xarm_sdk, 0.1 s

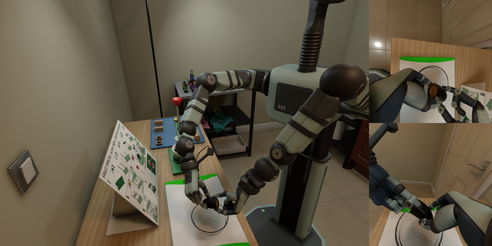R 601 15 964, -30 49 -82, 86 51 -2, 10, tips 13 23 104, 13 55 106, 6 36 56, -8 34 51. L 585 42 971, 54 -79 -30, -10 -41 90, 15, tips 13 -20 104, 13 -58 105, 6 -38 52, -9 -36 47. Base. Camera 931 418 1529, -49 -75 -45, -81 58 -7
right.set_servo_cartesian([601.1, 14.7, 964.4, -178.8, -35.3, 119.7])
right.set_gripper_position(110)
right.move_thumb(12.8, 22.9, 104.5)
right.move_index(12.8, 55.4, 105.6)
right.move_middle(5.7, 36.3, 56.2)
right.move_ring(-8.2, 34.1, 50.7)
left.set_servo_cartesian([584.9, 42.4, 970.7, 108.4, -17.5, 28.6])
left.set_gripper_position(160)
left.move_thumb(12.8, -20.1, 104.2)
left.move_index(12.8, -58.2, 105.1)
left.move_middle(5.8, -37.6, 52.4)
left.move_ring(-9.0, -35.9, 46.6)
base.move(0.0, 0.0, 0.0)

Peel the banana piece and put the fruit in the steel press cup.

right.set_servo_cartesian([600.9, 14.7, 964.5, -178.8, -35.3, 119.8])
right.set_gripper_position(0)
right.move_thumb(13.7, 33.3, 102.0)
right.move_index(14.3, 44.4, 102.2)
right.move_middle(5.7, 36.3, 54.6)
right.move_ring(-8.2, 34.1, 49.6)
left.set_servo_cartesian([585.1, 42.2, 970.7, 108.4, -17.5, 28.6])
left.set_gripper_position(0)
left.move_thumb(12.8, -27.1, 103.2)
left.move_index(13.5, -50.3, 103.7)
left.move_middle(5.8, -37.6, 53.4)
left.move_ring(-9.1, -35.9, 46.5)
base.move(0.0, -0.2, 0.0)
